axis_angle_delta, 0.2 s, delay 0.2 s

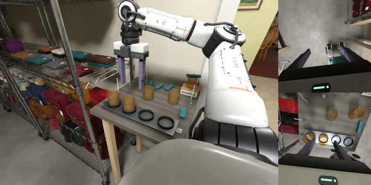R 375 -483 143, 0 0 -100, -100 1 0, 80. L 396 193 329, 0 0 -100, 0 -100 0, 128. Base. Head -61 31. Camera 114 -78 388, 42 -75 -52, -87 -49 0

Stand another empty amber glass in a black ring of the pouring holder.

right position: -1.6 -8.3 1.1; rotation: -0.56 0.81 0.16 0.3; gripper: 8.0
left position: 0.0 0.0 0.0
base: 0.0 0.0 0.0
